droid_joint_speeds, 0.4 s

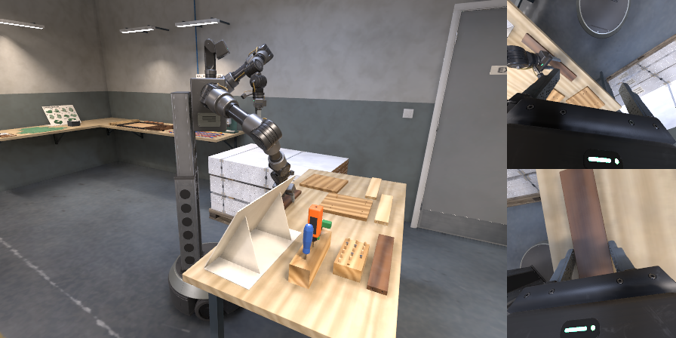R joints 63 49 -119 98 -8 -13 66, 459 -254 18, 30 45 -84, 84 -55 0, 61. L joints 128 -8 -96 119 -60 27 -138, 312 -51 424, 0 0 -100, 0 100 0, 110. Torso joints 877. Base. Camera 153 -1651 636, 8 95 -30, 100 -8 1

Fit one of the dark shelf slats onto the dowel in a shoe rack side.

[0.06, 0.01, -0.05, 0.04, 0.01, -0.01, 0.03, 0.55, 0.01, 0.00, 0.01, 0.00, 0.00, 0.01, 0.00, 0.00, -0.004, 0.000, 0.000, 0.000]
